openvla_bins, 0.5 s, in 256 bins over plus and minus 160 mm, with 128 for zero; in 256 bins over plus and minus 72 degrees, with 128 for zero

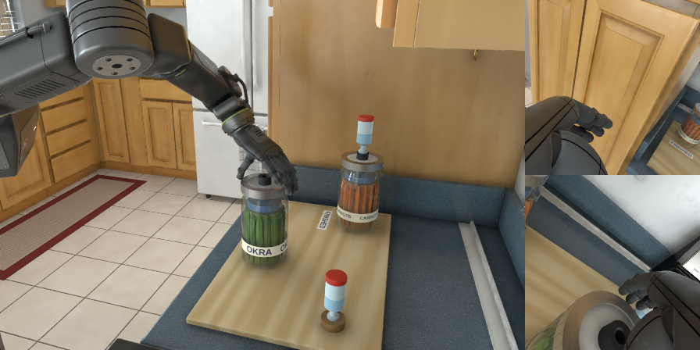R 7 17 833, 0 93 37, 86 19 -47, 81, tips 13 -21 98, 18 100 98, 4 99 100, -10 99 97, -23 95 81. L -263 -307 1147, 42 81 -41, -79 10 -60, 81, tips 13 10 103, 18 -89 104, 3 -89 105, -11 -90 102, -24 -88 86. Base. Camera 509, 0 -93 -38

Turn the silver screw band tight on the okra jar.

125 128 128 128 50 97 255 128 128 128 128 128 128 128 128 128 128 128 128 128 128 128 128 128 127 128 128 128 255 128 128 128 128 128 128 128 128 128 128 128 128 128 128 128 128 128 128
